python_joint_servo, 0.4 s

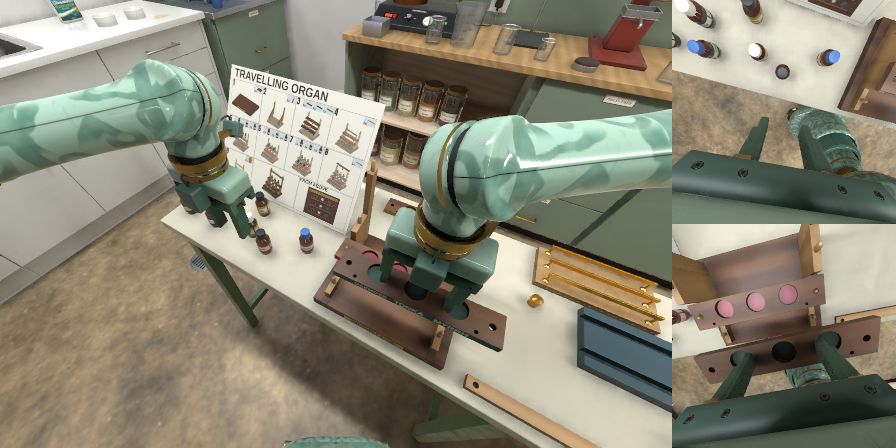R joints 106 37 -92 134 127 -106 159, 346 -114 172, -1 0 -100, -47 -88 0, 82. L joints 99 43 -86 112 128 -114 78, 465 179 169, 0 0 -100, -47 -88 0, 42. Torso joints 269. Base. Head 0 50. Camera 172 0 519, 64 0 -76, 0 -100 0
right.servo_j([1.842, 0.640, -1.609, 2.332, 2.223, -1.850, 2.769])
right.gripper.move(0.082)
left.servo_j([1.719, 0.758, -1.495, 1.951, 2.228, -1.994, 1.357])
left.gripper.move(0.042)
torso.move(0.269)
base.move(0.000, 0.000, 0.000)
head.move(0.000, 0.871)

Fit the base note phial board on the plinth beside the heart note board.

right.servo_j([1.658, 0.656, -1.697, 2.339, 1.944, -1.797, 2.750])
right.gripper.move(0.072)
left.servo_j([1.610, 0.672, -1.449, 1.625, 2.101, -1.962, 1.083])
